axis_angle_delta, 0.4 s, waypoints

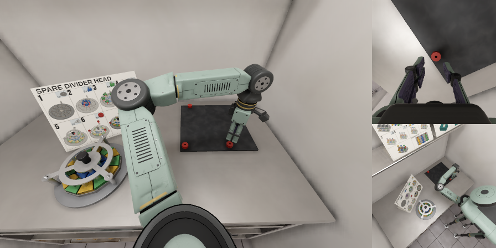R 601 -221 106, 0 1 -100, 85 -53 -1, 43. Base. Camera 239 -2 508, 73 -2 -68, -2 -100 0

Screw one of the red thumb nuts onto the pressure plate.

position: 0.7 -0.2 -7.4; rotation: -0.13 -0.10 0.99 3.4
base: 0.0 0.0 0.0
